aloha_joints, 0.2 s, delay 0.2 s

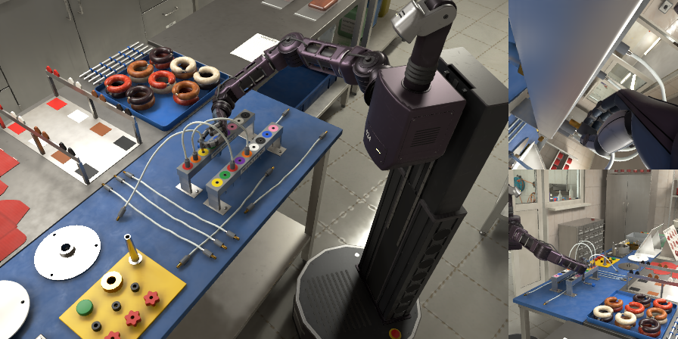R joints 63 66 -92 75 9 56 -22, 543 -259 140, 88 44 -18, -44 90 6, 11, tips 13 28 104, 20 50 105, 5 52 104, -8 36 47, -18 35 43. Torso joints 747. Base. Camera 640 741 1077, -17 -66 -73, -97 25 0
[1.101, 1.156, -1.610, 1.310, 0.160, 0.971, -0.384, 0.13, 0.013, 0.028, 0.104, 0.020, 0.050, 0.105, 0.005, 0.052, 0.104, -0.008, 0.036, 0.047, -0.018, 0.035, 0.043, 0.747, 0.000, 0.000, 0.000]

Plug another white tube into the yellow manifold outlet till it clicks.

[1.103, 1.150, -1.626, 1.304, 0.139, 0.960, -0.356, 0.00, 0.015, 0.045, 0.098, 0.018, 0.040, 0.101, 0.005, 0.045, 0.101, -0.008, 0.036, 0.047, -0.018, 0.035, 0.043, 0.747, 0.000, 0.000, 0.000]
